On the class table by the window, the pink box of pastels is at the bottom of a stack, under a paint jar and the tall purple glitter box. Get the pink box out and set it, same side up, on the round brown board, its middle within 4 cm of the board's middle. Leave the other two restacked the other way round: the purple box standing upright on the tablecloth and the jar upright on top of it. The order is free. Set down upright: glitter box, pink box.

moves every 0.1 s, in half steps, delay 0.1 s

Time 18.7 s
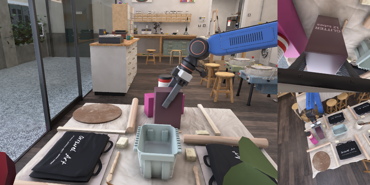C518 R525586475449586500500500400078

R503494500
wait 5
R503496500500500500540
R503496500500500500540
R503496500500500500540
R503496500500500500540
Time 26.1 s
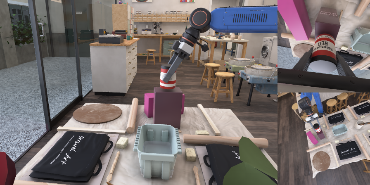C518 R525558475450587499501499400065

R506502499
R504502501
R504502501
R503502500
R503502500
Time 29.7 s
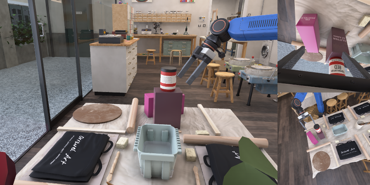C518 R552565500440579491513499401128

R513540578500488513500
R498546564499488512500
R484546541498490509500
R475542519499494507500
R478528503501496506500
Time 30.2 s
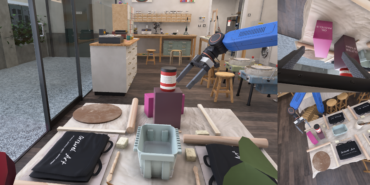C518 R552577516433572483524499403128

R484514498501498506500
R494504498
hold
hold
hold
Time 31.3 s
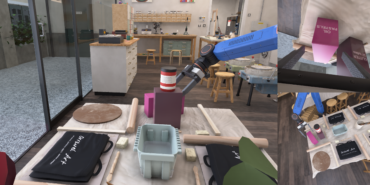C518 R539590513432571482525500403128

R459540488
R469530491500500500460
R481518495500500500460
R488510496500500500460
hold
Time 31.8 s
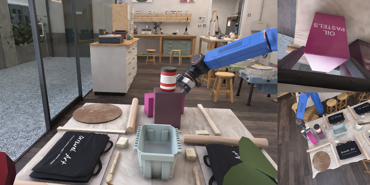C518 R530600511432571482525500403128

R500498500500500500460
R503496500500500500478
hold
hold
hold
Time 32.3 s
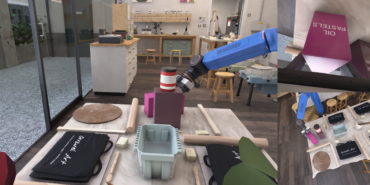C518 R529600511432571482525500403074

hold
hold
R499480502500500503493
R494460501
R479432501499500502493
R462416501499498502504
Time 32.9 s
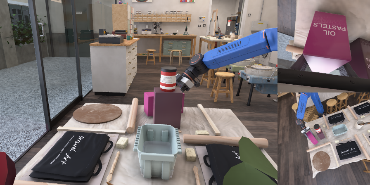C518 R528596511432571482525500403075

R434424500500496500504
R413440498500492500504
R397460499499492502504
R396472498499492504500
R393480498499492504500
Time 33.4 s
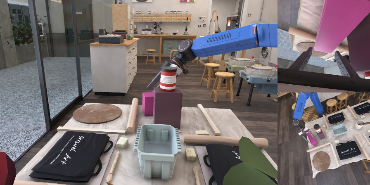C518 R508581511433571478530500405078

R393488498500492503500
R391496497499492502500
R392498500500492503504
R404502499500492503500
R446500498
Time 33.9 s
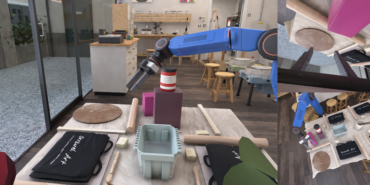C518 R479580511435571474538500407071

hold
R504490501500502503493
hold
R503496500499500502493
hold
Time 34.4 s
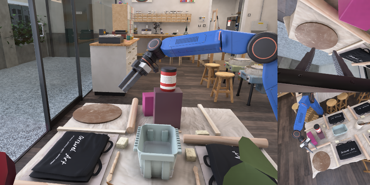C518 R475580511434570473538500408051

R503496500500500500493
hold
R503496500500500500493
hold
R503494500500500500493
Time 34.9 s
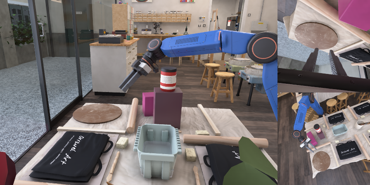C518 R475581511434570473539500408037

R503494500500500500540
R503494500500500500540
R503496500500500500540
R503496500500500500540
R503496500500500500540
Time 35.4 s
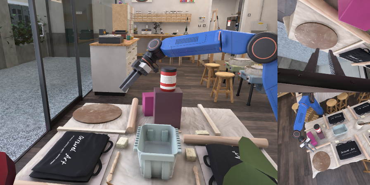C518 R475580511435570473538500408045

R502494501500500500540
R502494501500500503540
R503494500500500503540
R503494500500500500540
R503496500500500500528
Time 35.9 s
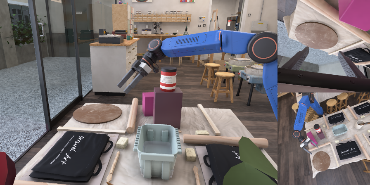C518 R475580511434570473539500408111

R503498500500500500500
R503494500
hold
hold
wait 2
R512486501
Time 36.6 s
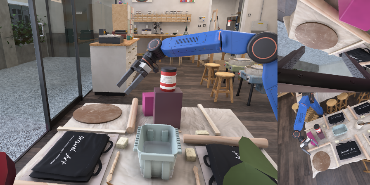C518 R475580511434570473539500408128

R526476502
R556470506
R581472507
R598476507500502500500
R605486508500506500500
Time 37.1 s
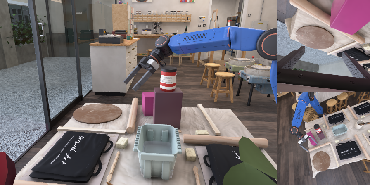C518 R490575512434570473538500407128

R608492508500508497500
R608494508500512497500
R606498506500514497500
R606500506501514498500
R608502508501512498500
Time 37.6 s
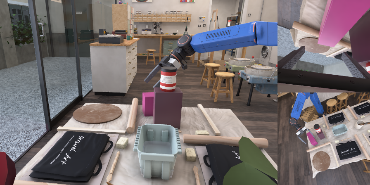C518 R517575514431570480528500404128

R606502506501512498500
R604504507500512497500
R596508506500512497500
R582510505500510497500
R564510502501508498500
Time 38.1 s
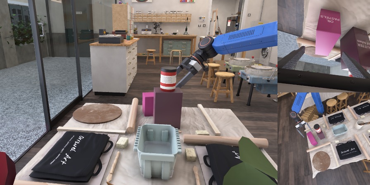C518 R543578515430570488517500401128

R537510501501506498500
R517510501
R506506499
hold
R503496500
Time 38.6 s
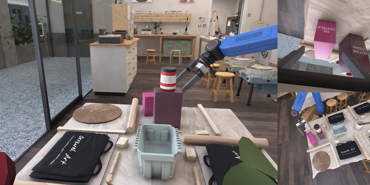C518 R547580515430571489515500401128

hold
R500498500
R491506498
R477520497
R456540494
R443554492
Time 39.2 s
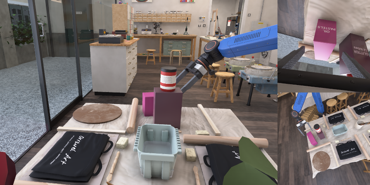C518 R543584515430571490515500401128

R442556490
R449550491
R458540493
R466530494500500500460
R480518497500500500460
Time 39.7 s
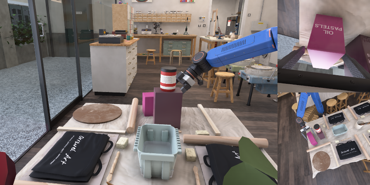C518 R528598513430571489515500401128

R488510496500500500460
R497502498
R500498500500500500460
R502496501499500502483
R503496500
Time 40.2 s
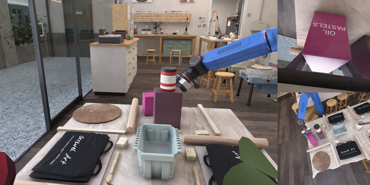C518 R526600513431571489515500401088

hold
hold
hold
R501480498500500500493
R497460500502500501500
R482434501502500501493
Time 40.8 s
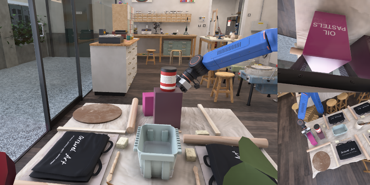C518 R526599512430571489515500401074

R463416499500498500504
R438420498500494500500
R417434496500492503500
R404454497500492503500
R398466495500492503500
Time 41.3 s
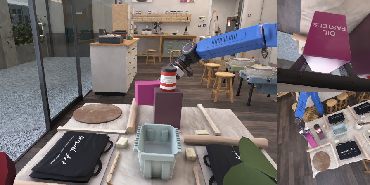C518 R511582512431572487519500402074

R397478496500492503500
R394486496498492503500
R394492496498492503500
R394498496500492503500
R395502495500492503500
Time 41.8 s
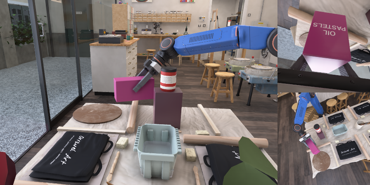C518 R484579512433572481526500403074

R397504496500492503500
R397510496500492503500
R398516497500492503500
R406528498
R416536498498496503500
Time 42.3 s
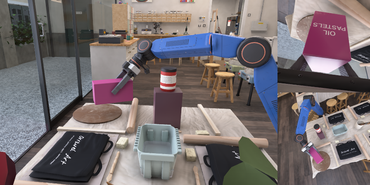C518 R456584511434572477533500406074

R438540498
R463542499500498503500
R486530499
R497518500
R502504501
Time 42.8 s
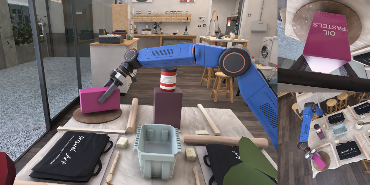C518 R444595510434571475535500406074

hold
hold
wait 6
R503496500
R503500500
R503504500
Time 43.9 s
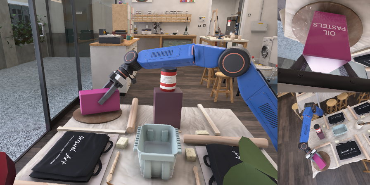C518 R444596511434571476535500406074

R503502500
R503500500
R503500500
R503500500
R503492500
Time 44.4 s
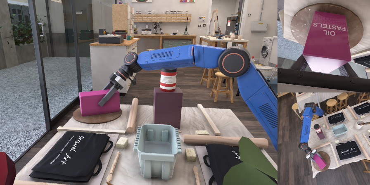C518 R444598511434571475535500406074

hold
R503492500
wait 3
R502494501500500500540
R502494501500500500540
R503494500500500500540
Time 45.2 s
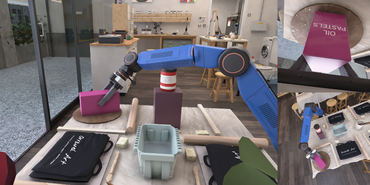C518 R443598511434571476535500406074

R503494500500500500540
R503494500500500500540
R502498501500500500516
hold
R503496500
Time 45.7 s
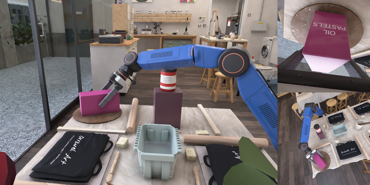C518 R444598511434571475535500406121

hold
hold
R504490501
R510476503
R519454507
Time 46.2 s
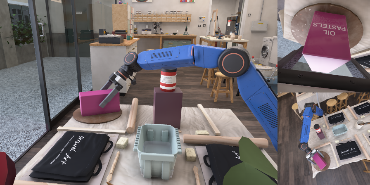C518 R444597511434571475535500406128

R533426513
R546408515
R558406520
R560416521
R553430520
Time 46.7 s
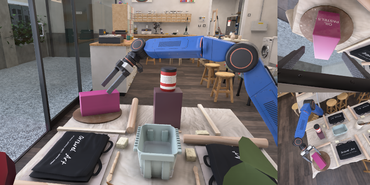C518 R456577515434571476535500406128

R540444513
R525462510
R516474505
hold
hold
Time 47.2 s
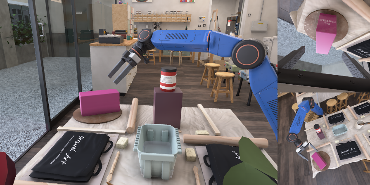C518 R462568517434571475535500406128

hold
hold
hold
hold
hold
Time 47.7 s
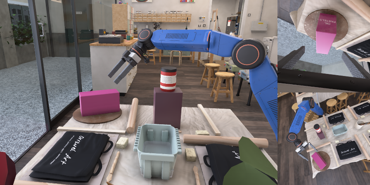C518 R462569517434571475535500406128

hold
hold
hold
hold
hold
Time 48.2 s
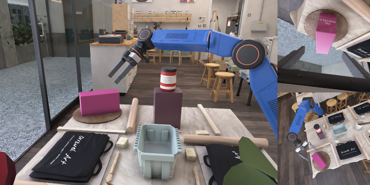C518 R462569517434571475535500406128

done
